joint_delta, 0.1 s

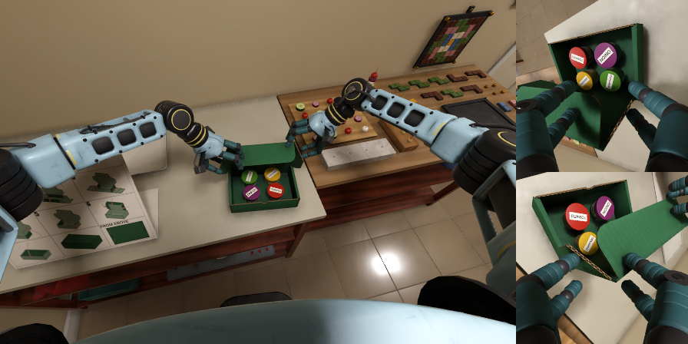R joints 66 43 -81 66 -66 66 118, 550 -173 198, -2 60 -80, 29 77 57, 48, tips 18 -32 131, 19 32 131, -19 32 131, -19 -33 131. L joints 72 32 -92 82 97 -56 -57, 510 39 190, -1 -47 -88, 18 87 -46, 58, tips 19 37 131, 19 -37 131, -19 -38 131, -19 38 131. Torso joints 911. Base. Head -6 57. Camera 122 -7 738, 54 -5 -84, -10 -99 0

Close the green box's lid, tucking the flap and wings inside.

R492513492559475451529499t500500500i500500500m500500500r500500500 L501470492492479505525501t500500500i500499500m500503501r500499500 B500500500
